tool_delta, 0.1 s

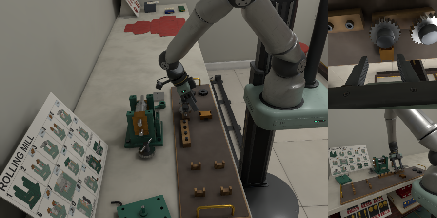R 84 630 955, 42 91 0, -1 0 100, 50. Base. Camera 718, -4 56 83, 100 7 0

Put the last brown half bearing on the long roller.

R496509526500500500500 B500500500
